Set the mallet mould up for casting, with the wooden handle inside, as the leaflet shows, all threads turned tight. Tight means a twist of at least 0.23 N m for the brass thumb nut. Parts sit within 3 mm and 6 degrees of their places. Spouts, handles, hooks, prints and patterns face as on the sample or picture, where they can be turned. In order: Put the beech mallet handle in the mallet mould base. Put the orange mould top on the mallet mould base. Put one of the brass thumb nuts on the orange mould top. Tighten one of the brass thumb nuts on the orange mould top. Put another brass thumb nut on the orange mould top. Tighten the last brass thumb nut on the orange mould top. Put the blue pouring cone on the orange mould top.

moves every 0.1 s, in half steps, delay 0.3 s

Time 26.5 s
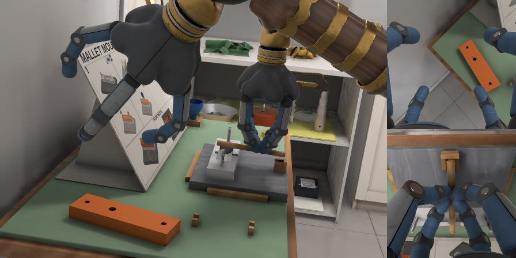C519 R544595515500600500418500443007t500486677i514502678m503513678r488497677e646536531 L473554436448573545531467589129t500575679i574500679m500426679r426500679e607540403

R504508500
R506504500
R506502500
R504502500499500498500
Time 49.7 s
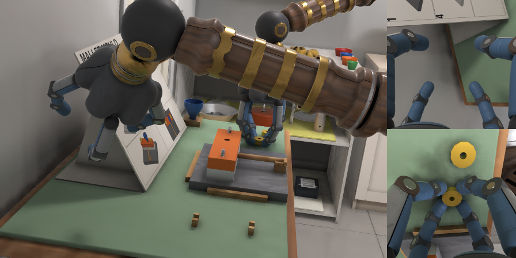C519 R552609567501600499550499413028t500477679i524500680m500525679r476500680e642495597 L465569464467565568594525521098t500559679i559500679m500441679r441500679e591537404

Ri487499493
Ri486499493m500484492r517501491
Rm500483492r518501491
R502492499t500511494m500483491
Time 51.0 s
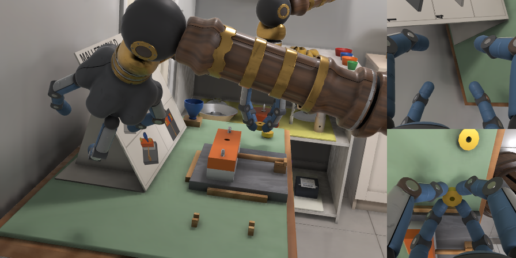C519 R550597562500600500564500423025t500479679i523500678m500523679r479500679e640490601 L465569464467565568594525521098t500559679i559500679m500441679r441500679e591537404

R468464414497440499500
R466466415497442499500
R466470415497440499500
R466472415497440499500
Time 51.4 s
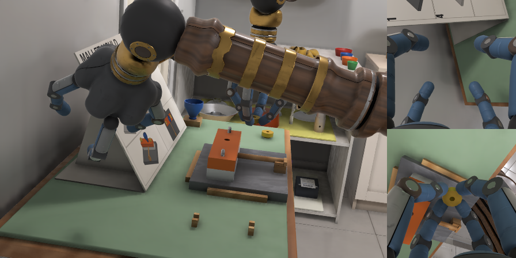C519 R541587541501600500593500464025t500479679i523500678m500523679r479500679e621481598 L465569464467565568594525521098t500559679i559500679m500441679r441500679e591537404

R465474413497440499500e419472455
R463476414498440501500e420472450
R461482414499440503500e426478446
R465486417499440503500e433482441
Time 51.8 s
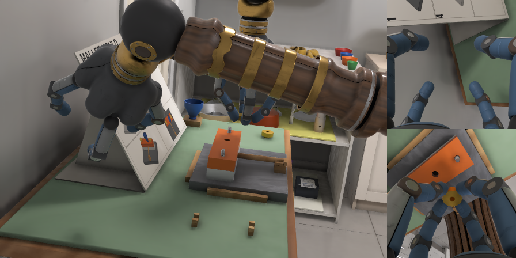C519 R533581522502600500599498511025t500479679i523500678m500523679r479500679e603475590 L465569464467565568594525521098t500559679i559500679m500441679r441500679e591537404

R468498427499444503500
R474510441501452502500
R485522467501470502500t500514492i482498490r522502488
R496526489499488503500
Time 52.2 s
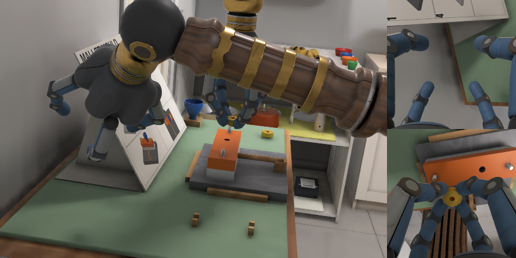C519 R526578505501600500587499549025t500479679i523500678m500523679r479500679e591471580 L465569463467565568594525521098t500559679i559500679m500441679r441500679e591537404

R503524501499496503500
R505516502
hold
R503500501
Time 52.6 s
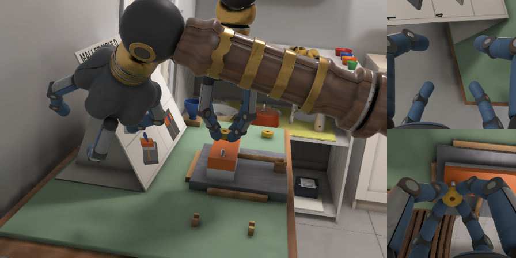C519 R522584499501600501575499566024t500479678i523500678m500523679r479500679e585473571 L465569463467565568594525521098t500559679i559500679m500441679r441500679e591537404

hold
hold
hold
hold
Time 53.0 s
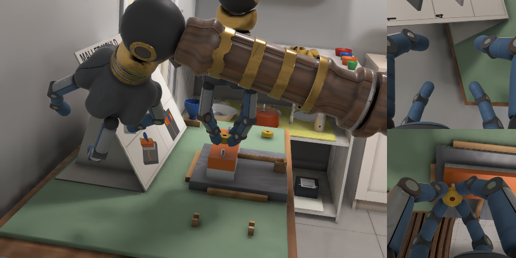C519 R522585499500600501575500566024t500479678i523500678m500523679r479500679e585474571 L465569463467565568594525521098t500559679i559500679m500441679r441500679e591537404

R505498502
hold
R503498503
hold
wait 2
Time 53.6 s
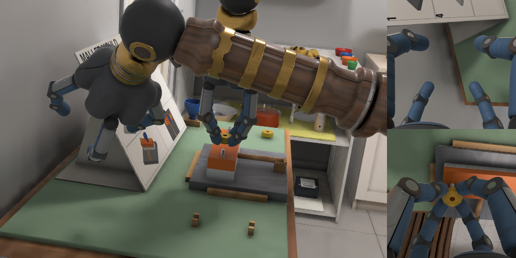C519 R523585499500600501576500566024t500479678i523500678m500523679r479500679e585474572 L465569463467565568594525521098t500559679i559500679m500441679r441500679e591537404

R503500501
R503504501
R502506499
R502508499498500501500
R503508501
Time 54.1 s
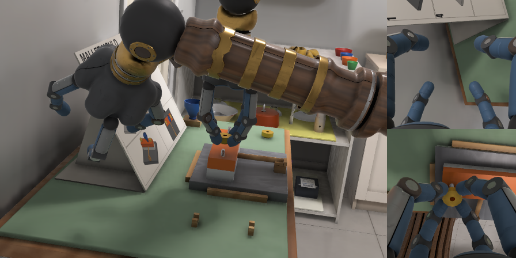C519 R523586499500600501576500566024t500479678i523500678m500523679r479500679e585474572 L465569463467565568594525521098t500559679i559500679m500441679r441500679e591537404

R503508501
R503508501
R504508499
R504508499
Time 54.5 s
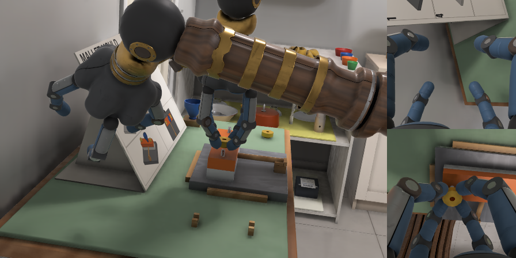C519 R523588499500600500576500566024t500479678i523500678m500523679r479500679e586475571 L465569463467565568594525521098t500559679i559500679m500441679r441500679e591537404

R503508501
R503508501
R503506501
R503504501
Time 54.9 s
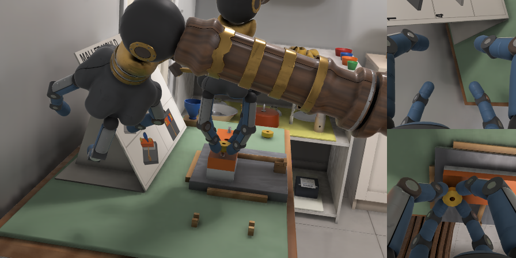C519 R523590499500600500576500566024t500479678i523500678m500523679r479500679e586476570 L465569463467565568594525521098t500559679i559500679m500441679r441500679e591537404

hold
hold
R503502501500516500500t499512493i483498491m500481490r520502489
R503502501500536500500t499511494i485498492m500482491r518502490e503510497
R503502501500562500500t499510495i486498493m500483492r517502491
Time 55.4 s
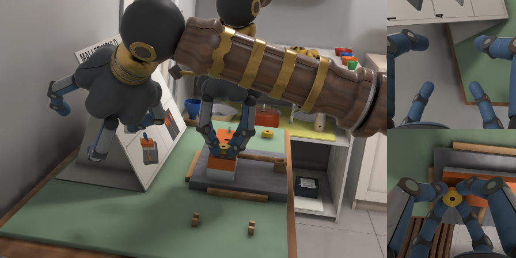C519 R523591499500600500576500566024t500479678i523500678m500523679r479500679e586477570 L465569463467565568594525521098t500559679i559500679m500441679r441500679e591537404

R503502501500586500500t499510495i487498493m500484492r516502491
R503502501500598500500t499510495m499485492
R503502501500602500500i487499494r516502492e521538494
R503502503500604500500t499509495m499485493r515501492
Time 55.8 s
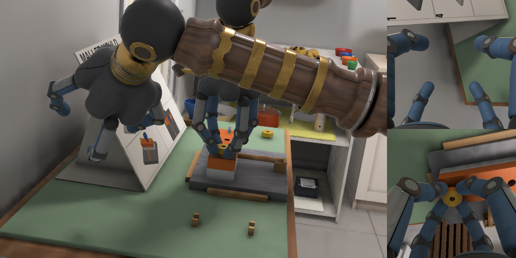C519 R522591499500600500594500535025t500479678i523500678m501523679r479501679e587479570 L465569463467565568594525521098t500559679i559500679m500441679r441500679e591537404

R503502503500604500500t499509495i488499494
R503502503500604500500t499509495e523540487
R503502503502602499500t499509496m499486493
R503502503502602499500
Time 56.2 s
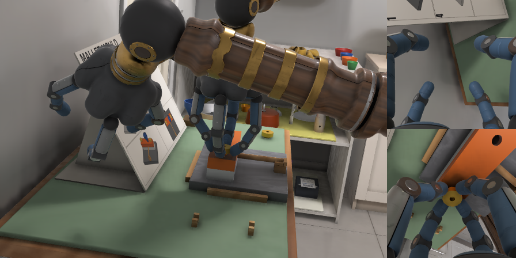C519 R522591499500600499587499450025t500479678i523500678m500523679r478500679e595490569 L465569463467565568594525521098t500559679i559500679m500441679r441500679e591537404

R505502502500604500500
R505502502500604500500e529542480
R505502502500604500500
R504502500500604500500
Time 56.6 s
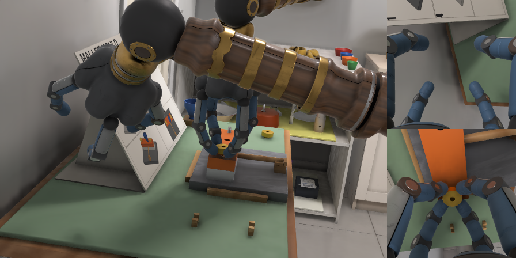C519 R522591500500600499526499403025t500479679i523500678m500523679r478500679e601499566 L465569463467565568594525521098t500559679i559500679m500441679r441500679e591537404

R504502500499604498500e527540470
R506502500499604498500
R506502500502602499500
R506502500502602499500
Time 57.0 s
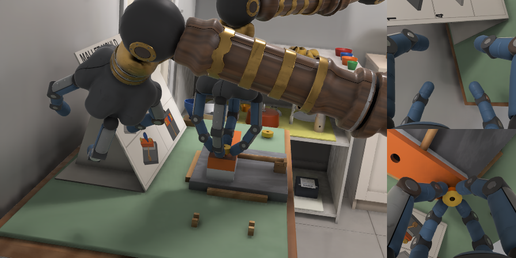C519 R522591500500600498449499414025t500479679i523500678m500523679r478500679e608509561 L465569463467565568594525521098t500559679i559500679m500441679r441500679e591537404

R506502500500604500500e522532463
R506502498500604500500
R504502499500602500500
R504502499500604500500
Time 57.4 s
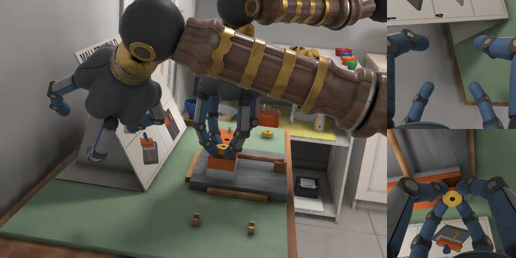C519 R523591500500600499403499475025t500479679i523500678m500524679r479501679e614517553 L465569463467565568594525521098t500559679i559500679m500441679r441500679e591537404

R504502499500604500500e512522461
R504502499500604500500
R504502499500604500500
R504502499500602500500e506514465
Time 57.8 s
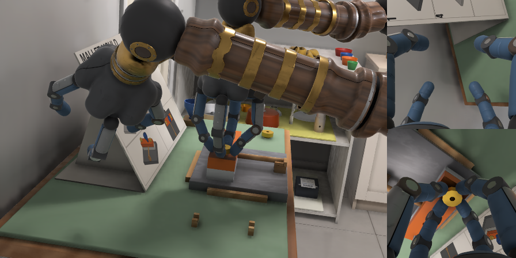C519 R523592500499600499414500551025t500479679i523500678m500523679r479500679e618523544 L465569463467565568594525521098t500559679i559500679m500441679r441500679e591537404

R504502499502602499500
R502502499500604500500t499509495i488500494m498486493r514500493
R502502499500602500500
R502502499500584500500e499504481
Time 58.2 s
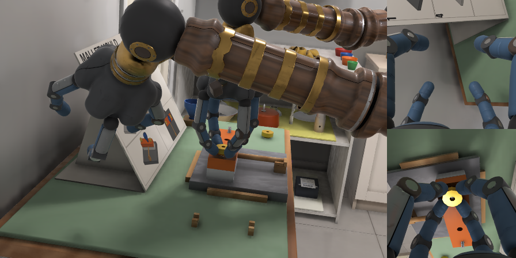C519 R523592499500600500475500597025t500479679i523500678m500523679r479500679e621527536 L465569463467565568594525521098t500559679i559500679m500441679r441500679e591537404

R502502499500562500500
R503502501500536500500
hold
hold
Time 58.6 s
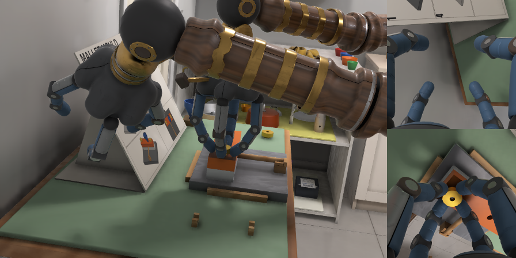C519 R523592499500600500538500593025t500479678i523500678m500523679r478500679e622528531 L465569463467565568594525521098t500559679i559500679m500441679r441500679e591537404

R504500500501494502500t499507496i491499495m499489495r512501494
R504498500500486500500t500503499i496500498m500496498r505500498
R503498501500466500500t500499500i501500500m500501500r499500500
R503498501500444500500t500499500m500501500
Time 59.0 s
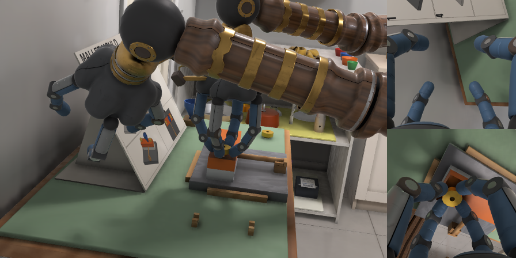C519 R523592499500600500542500591025t500479678i523500678m500523679r478500679e622528530 L465569463467565568594525521098t500559679i559500679m500441679r441500679e591537404

R504498500500422500500t500498500i502500500m500502500r498500500e491490525
R504498500498404501500t500498500i502500500m500502500r498501500
R503498501498398501500t500495500i505499500m500505500r494501500
R503498501498398501500t500495500i506499500m501505500r494501500e484482536
